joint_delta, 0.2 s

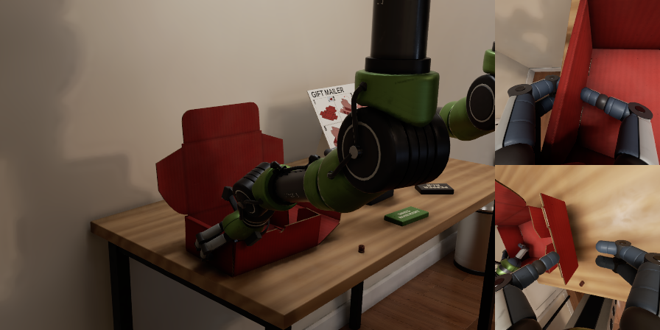R joints 31 -3 86 70 -96 70, 459 -242 103, 29 44 -85, -19 -84 -50, 48, tips 0 -33 130, 12 32 131, -12 32 130. L joints -17 -9 81 27 -33 70, 511 121 22, 68 25 -69, 3 -95 -31, 3, tips 0 11 124, 12 -10 130, -12 -7 131. Torso joints 777. Base. Camera -264 811 501, 67 -69 -27, -72 -70 1

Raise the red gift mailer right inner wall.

R507504487508502495501t500500500i500500500m500500499 L493501487487522508497t500486491i500517489m500512491 B500500500
